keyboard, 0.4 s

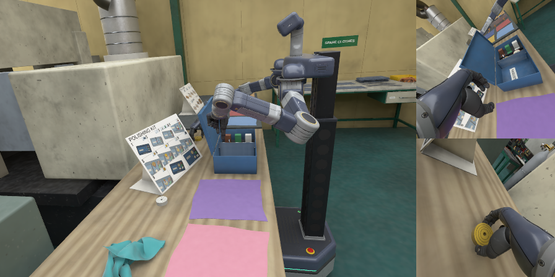R -121 586 1594, 0 100 -1, -86 -1 -51, 52, tips 15 11 124, 24 79 125, 6 79 125, -9 40 62, -21 40 56. L 30 334 940, -3 98 18, 16 18 -97, 36, tips 15 -21 124, 24 -72 125, 6 -72 126, -10 -40 66, -22 -39 59. Base. Camera 603, -3 35 94, 100 8 0

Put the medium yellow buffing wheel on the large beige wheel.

R> d1 r2 x15 ring -1 0 -3 little -1 1 -3 L> x1
